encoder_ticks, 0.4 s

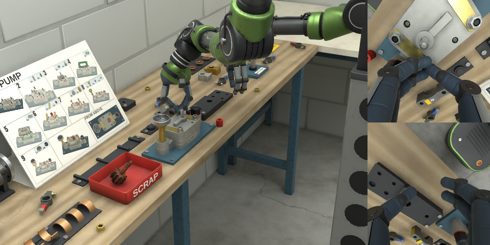R joints -3 -19 101 -33 -57 -122, 385 -253 892, 0 0 -100, -74 67 0, 36, tips 0 -27 145, 12 26 147, -12 26 147. L joints -41 13 67 -41 -77 -90, 476 -34 887, 0 0 -100, 77 64 0, 0, tips 0 4 143, 12 -4 145, -12 -7 145. Torso joints 821. Base. Camera -285 1150 1578, 47 -75 -47, -86 -52 -3
2009,1837,3201,1671,1399,656,36,0,-27,145,12,26,147,-12,26,147,1578,2200,2806,1585,1174,1023,0,0,4,143,12,-4,145,-12,-7,145,821,0,0,2048

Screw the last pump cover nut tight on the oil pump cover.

2010,1839,3200,1672,1398,654,36,0,-27,145,12,26,146,-12,26,147,1580,2181,2825,1589,1236,947,2,0,16,150,12,-5,146,-12,-3,144,820,0,0,2048
